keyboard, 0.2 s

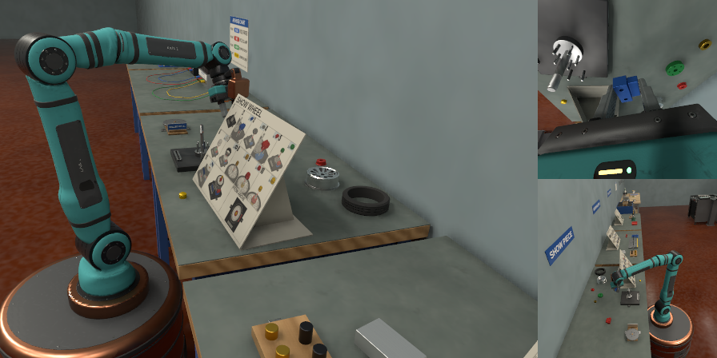R -110 399 1421, 28 91 -31, 75 0 67, 38. Base. Camera 535, 2 40 92, 100 -4 0

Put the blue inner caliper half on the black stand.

> a17 r16 s21 q13 x11
